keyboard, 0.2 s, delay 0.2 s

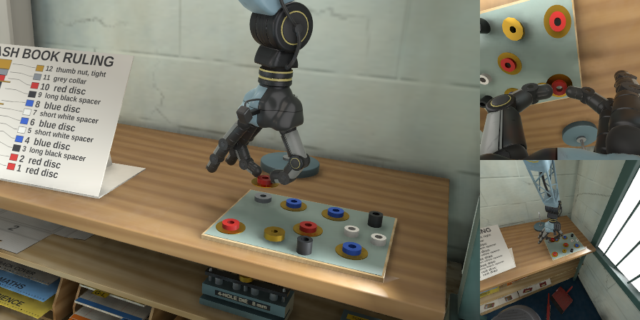R 62 313 844, -3 100 3, -79 -4 61, 22, tips 0 -25 158, 30 106 171, 0 20 160, -30 106 171. Base. Camera 385, 1 32 95, 100 -5 0

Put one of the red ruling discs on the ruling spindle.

> d13 r26 w37 x15 index 0 -5 2 ring 0 -5 2
